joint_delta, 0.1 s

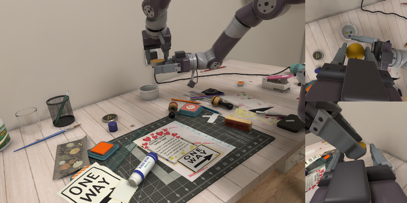R joints -10 76 22 42 -58 -66 33, 668 98 163, 48 88 0, 88 -48 0, 82. L joints -5 40 29 57 31 26 -49, 669 89 192, 48 -27 -84, -48 -88 0, 56. Torso joints 694. Camera -25 565 378, 78 -49 -39, -57 -82 -11

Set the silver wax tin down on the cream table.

R505492507508498494496500 L503495501502501503497490
